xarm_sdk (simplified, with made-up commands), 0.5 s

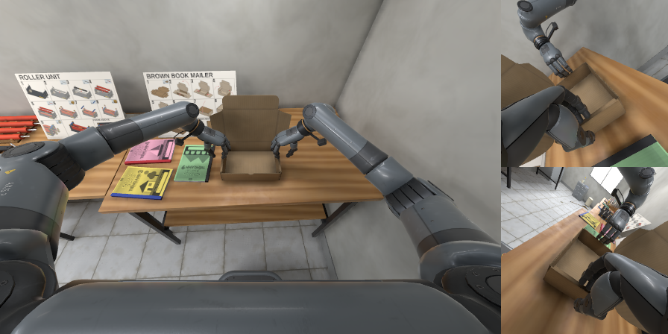R 597 -139 82, 0 0 -100, 3 100 0, 26, tips 16 25 124, 25 67 124, 6 67 124, -15 69 121. L 597 136 81, 0 -1 -100, -2 100 -1, 24, tips 16 -26 124, 25 -66 125, 6 -66 124, -14 -68 121. Base. Head 0 54. Camera 122 0 648, 59 0 -81, 0 -100 0
right.set_servo_cartesian([597.4, -139.2, 81.8, -179.8, 0.2, 178.3])
right.set_gripper_position(227)
right.move_thumb(16.5, 25.2, 123.6)
right.move_index(25.4, 67.4, 124.2)
right.move_middle(5.6, 67.1, 123.9)
right.move_ring(-14.5, 68.7, 120.9)
left.set_servo_cartesian([597.3, 136.2, 81.2, -179.6, -0.3, -178.6])
left.set_gripper_position(212)
left.move_thumb(16.4, -25.8, 123.9)
left.move_index(25.3, -66.4, 124.5)
left.move_middle(5.6, -66.2, 123.7)
left.move_ring(-14.5, -68.1, 120.6)
base.move(0.0, 0.0, 0.0)
head.move(-0.1, 54.1)

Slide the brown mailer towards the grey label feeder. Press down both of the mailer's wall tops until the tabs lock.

right.set_servo_cartesian([596.3, -139.7, 58.6, -179.6, 0.1, 178.0])
right.set_gripper_position(240)
right.move_thumb(16.4, 25.3, 123.6)
right.move_index(25.3, 68.8, 124.9)
right.move_middle(5.6, 69.5, 125.6)
right.move_ring(-14.4, 68.8, 120.8)
left.set_servo_cartesian([596.7, 138.0, 56.6, -180.0, -0.4, -178.6])
left.set_gripper_position(243)
left.move_thumb(16.5, -25.8, 124.0)
left.move_index(25.3, -68.6, 124.8)
left.move_middle(5.6, -70.4, 125.5)
left.move_ring(-15.0, -68.7, 120.4)
